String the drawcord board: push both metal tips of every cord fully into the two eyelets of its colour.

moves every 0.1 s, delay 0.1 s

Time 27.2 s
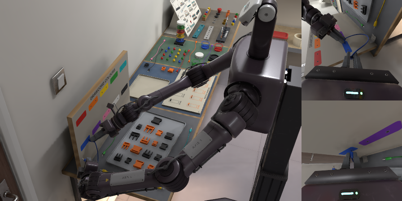C540 R436793531418554478530571564010e560742582 L435792500482530594470589465010e519730428

hold
R499499502
R498499503
R496499503
R495499504
R495499504
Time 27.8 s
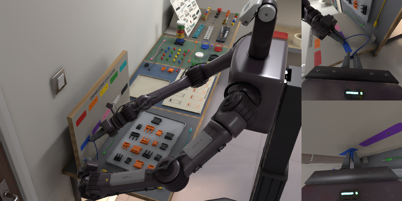C540 R435793531419554478530571564010e559741581 L435791500482530594470589465010e519730428

R494499505
R493499505
R491499506500502501500
R491499506
R492499506
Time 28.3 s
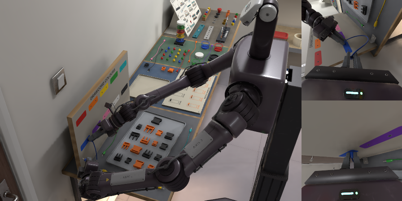C540 R433793531419554478530571564010e558740579 L435791500482530594470589465010e519730429

R490499506
R488499507
R487498508
R485499508
R498501501500501500500
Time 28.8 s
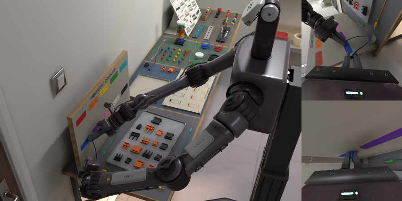C540 R433793531420555477529570565010e556739578 L436791499482530594470589465010e518730429

R499500502500502501500
hold
R498500502
hold
hold
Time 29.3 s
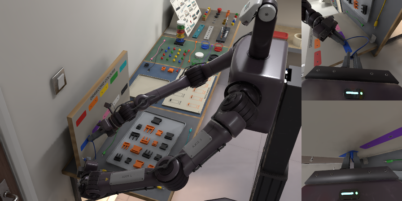C540 R433793531419554478530571564010e557740579 L435791500482530594470589465010e518730429

R500498502500502501500
R501498502
hold
hold
hold
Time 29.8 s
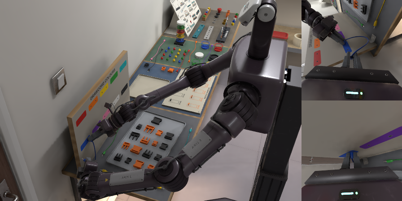C540 R433793531419554479530571564010e558741580 L435792500482530594470589465010e519730428

hold
hold
hold
hold
hold
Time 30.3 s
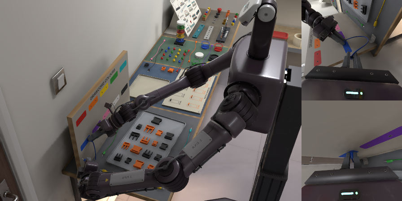C540 R433793531419554479530571564010e558741580 L435792500482530594470589465010e519730428

hold
R502498501500500501514
hold
hold
hold
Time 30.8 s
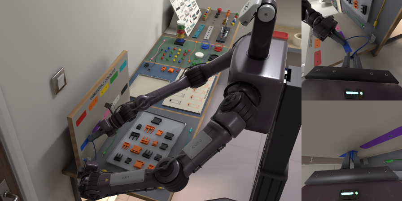C540 R433793531418554479530571564010e558741580 L435792500482530594470589465010e519730428

hold
R501498500
R502499500
R506497500
R513494501
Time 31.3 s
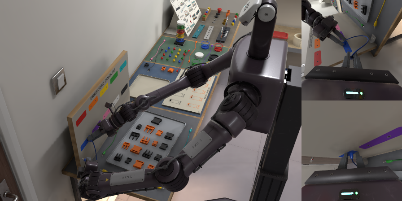C540 R433792532418553479530571564024e559742581 L435792500482530594470589465010e519730428

R523492503502499500500
R530490506505498499500 L503498502
R534491510510495497500e511501528 L505499507500497500500
R535493514515493496500e508495529 L506500513500494500500
R536496517519490495500 L508502522501490500500
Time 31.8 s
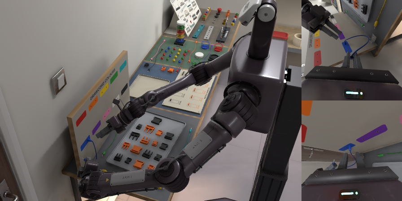C540 R447788534421558481528562573024e567744596 L436792502479531593471589464010e522732426

R536497518520488494500 L509502529501486499500
R536497519520487493500 L509501532501484499500
R536497520520486492500 L507500532502484500500
R536497520519485491500 L500501526502488500500
R536497519518485491500e500490512 L493500518501493500500
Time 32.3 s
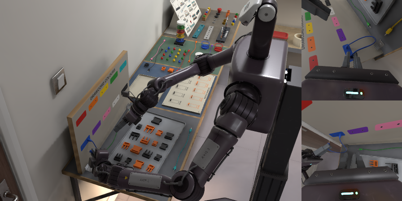C540 R467787544433573488513528595024e572741607 L440793517457529585482590461010e533743425

R534497518517485491500 L490500511500496500500
R532498517515485492500 L493500505
R525498513511488493500 L497499502
R517498509507492495500
R509498504
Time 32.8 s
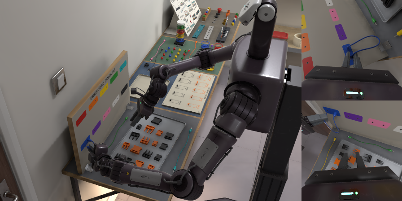C540 R483786552447584493491502600024e572737612 L435793521452528583484590460010e531744428

hold
R501500501
R501500501
hold
hold
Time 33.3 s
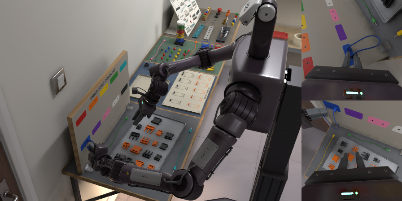C540 R484786552448585494489501599024e572737612 L435794521452529583484590460010e531744428

hold
hold
hold
hold
L501499500
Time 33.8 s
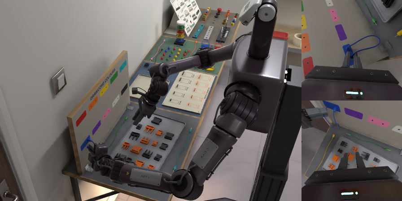C540 R484786552448585494489501599024e572737612 L435794521452529583484590460010e531744428

L499499500
L498499501
L498499501
L498499502
L497499502
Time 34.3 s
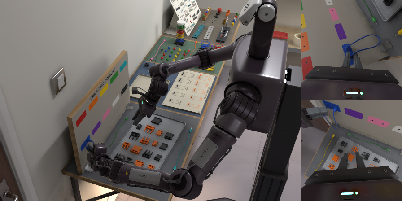C540 R484786552448585494489501599024e572737612 L434794521452529583484590460010e530744430

L496499502
L496499503
L496498503
L495498503
L495498503
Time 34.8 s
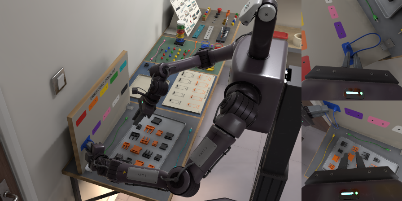C540 R484785552448585494489501599024e572737612 L431794522453529583484590460010e528744432

L495498503500500501500
L494498503
L493498504
L492498504
L492498504
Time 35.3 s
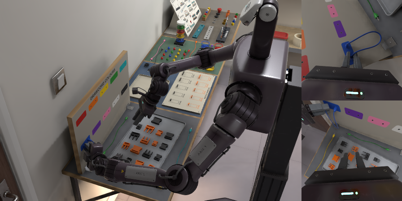C540 R484785552448585494489501599024e572737612 L430794523453529584484590460010e527744434

L491498504
L489498505
L487498505
L487498505
L499500501500499500500
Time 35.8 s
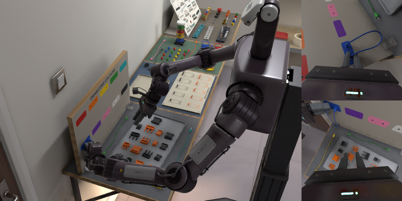C540 R485785552448585494489501599024e572737611 L429794523454529584484590460010e525743436

L499499501
hold
hold
hold
hold
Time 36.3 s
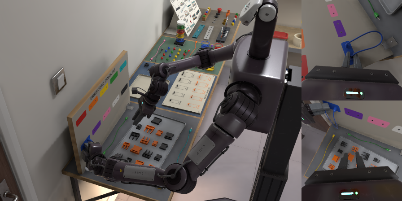C540 R484785552448585494489501599024e572737612 L429794523454529584484590460010e526743435

L500498502500499501500
L502498501
hold
hold
hold
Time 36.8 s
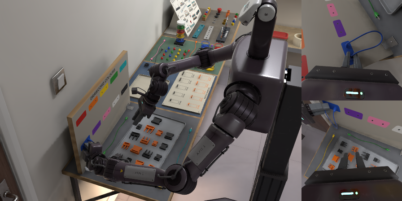C540 R484786552448585494489501599024e572737612 L429794523453529583484590460010e527744434

L502498501500500500514
hold
hold
hold
hold
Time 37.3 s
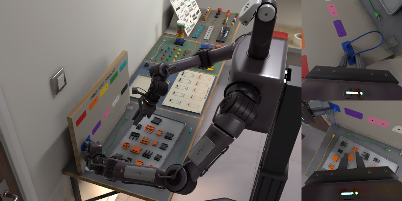C540 R484786552448585494489501599024e572737612 L429794523453529584484590460024e527744434

hold
R503498503
R507494509
R512489517500499500500 L504498498
R518484526 L508497495
R522481532500498501500 L513495489
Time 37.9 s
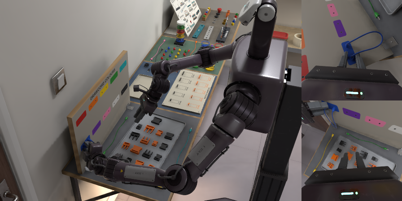C540 R487782557448585493488501599024e577736617 L430794522453529583484590460024e528744432

R524479535 L519493484500499498500
R524478536500498500500e524479529 L521492482501497493500
R524478536500498500500e525472531 L520491484503495487500
R524477537500498500500e529469530 L518491488504493483500
R524478537e532470526 L518491491504491480500
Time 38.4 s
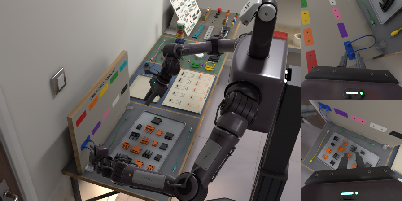C540 R501771576448585491485501599024e593724633 L439790514453534581499592462024e536741419

R524478537500499500500e535473521 L517490492504489479500
R524479536500498500500 L517490492504489479500
R523479535500498501500 L517490491504489479500
R522480533500498501500 L517490491504488479500
R519483528 L517491491504487479500
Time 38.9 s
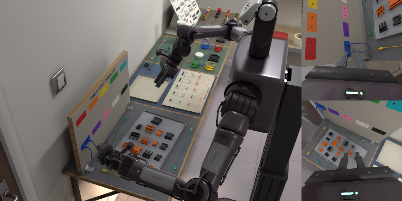C540 R514759596447584490482500598024e615710642 L448785509453548574543586472024e541737412

R513487520501499500500 L517491490504486480500
R508493510 L516491490504486480500
R503497503 L516491491504485480500
L517490491504485481500
R501500500 L517490490504484481500
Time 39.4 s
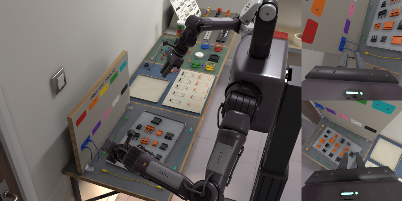C540 R519755603447584490480500598024e621706642 L457780504454561565577564495024e544733407

L517490490504483481500
L518491491503483482500
L518490491503483483500
L518490490503482483500
L517490490503482483500
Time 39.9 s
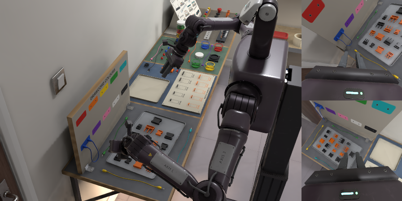C540 R519755603447584490480500598024e621706642 L466775498458573554591534525024e545729404

L517490490503481483500
L517490491503481484500
L517491491503481485500
L515493492502484488500
L510494494501489492500e493494500
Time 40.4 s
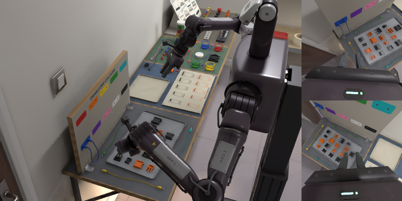C540 R519755603447584490480500598024e621706642 L475770493464582544582505558024e543727404

L506496496501494495500e494494500
L503498498500497498500e497498500
hold
hold
hold
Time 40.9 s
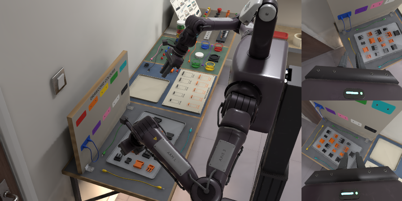C540 R519755603447584490480500598024e621706642 L477769492465584541576501564024e542725403

hold
hold
R501499499 L501501499
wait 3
B500498500
R501500500 B501494500
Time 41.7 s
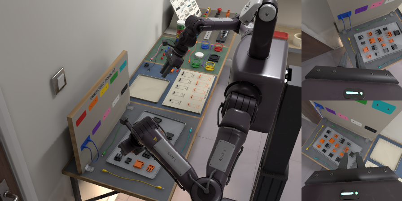C540 R519755603447584490480499598024e621706642 L476769492465584541576500564024e542725404

B503487500
B505480500
R502500504499500500500 B506473500
R502500504 L501498503500500500500 B507467500
B508461500
